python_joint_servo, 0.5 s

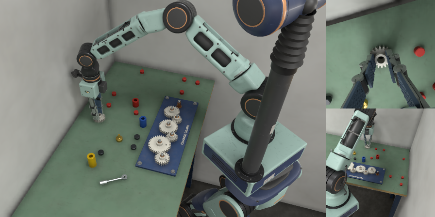R joints -21 52 26 77 -25 56 14, 513 353 36, 0 0 -100, 61 -79 0, 24. Torso joints 363. Camera -399 715 992, 57 -43 -70, -59 -81 2
arm.servo_j([-0.359, 0.913, 0.454, 1.341, -0.429, 0.985, 0.237])
arm.gripper.move(0.024)
torso.move(0.363)

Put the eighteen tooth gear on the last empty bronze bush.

arm.servo_j([-0.253, 0.712, 0.491, 1.523, -0.374, 1.001, 0.186])
arm.gripper.move(0.000)
